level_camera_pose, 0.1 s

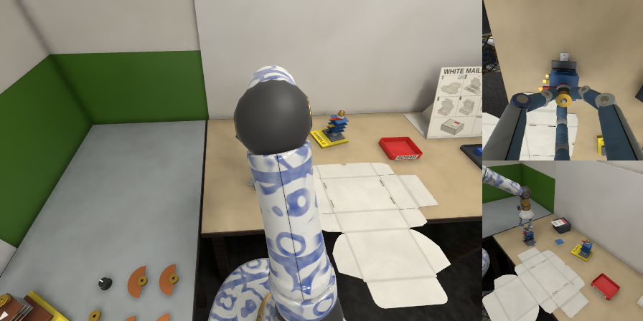R 86 561 524, 0 100 0, 38 0 92, 22, tips 0 -17 147, 18 11 147, -17 8 147. Base. Head -15 47. Camera 690, 0 73 68, 100 0 0
R522640381500600500538500592022t500500500i500500500m500500500 B500500500 E500500

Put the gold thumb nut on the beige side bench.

R522640381500600500493500600005t500507497i488492495m511497495
